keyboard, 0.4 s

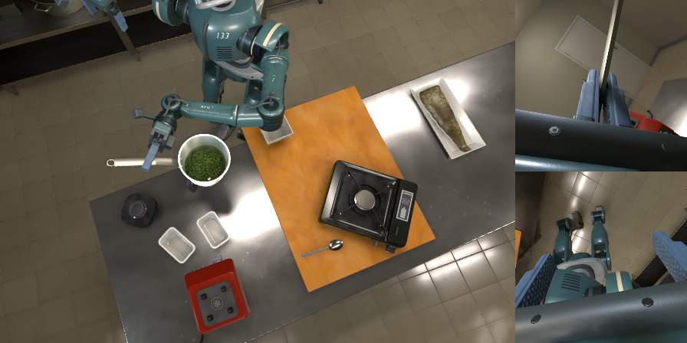R -454 837 736, 0 100 1, -86 0 51, 110. L -310 895 278, -26 -12 -96, -36 93 -2, 6. Camera 1343, 1 96 28, 100 -1 0

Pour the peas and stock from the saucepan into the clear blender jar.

L> a69 r20 w63 e9 j5 x6
